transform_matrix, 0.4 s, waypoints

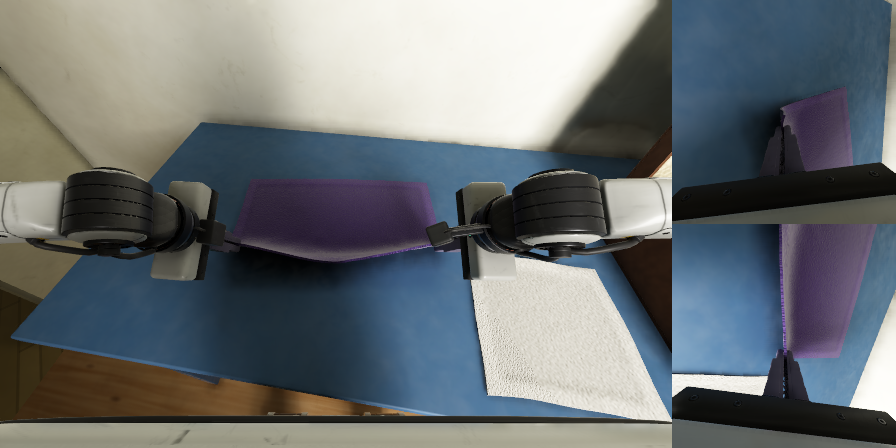R 421 -203 70, 45 0 -89, 89 0 45, 3. L 421 200 70, 45 -4 -89, 89 -8 45, 3. Base. Head 0 52. Camera 145 0 480, 62 0 -78, 0 -100 0
right matrix: 0.004 0.891 0.454 0.421 1.000 -0.004 -0.001 -0.203 0.001 0.454 -0.891 0.070; gripper: 0.003
left matrix: 0.084 0.890 0.449 0.421 0.996 -0.076 -0.036 0.200 0.002 0.450 -0.893 0.070; gripper: 0.003
base: 0.000 0.000 0.000
head: 0.001 0.900

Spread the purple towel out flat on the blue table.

right matrix: 0.005 0.931 0.366 0.378 1.000 -0.005 -0.002 -0.202 0.000 0.366 -0.931 0.036; gripper: 0.000
left matrix: 0.115 0.926 0.360 0.379 0.993 -0.108 -0.041 0.201 0.000 0.363 -0.932 0.036; gripper: 0.000
base: 0.000 0.000 -0.001
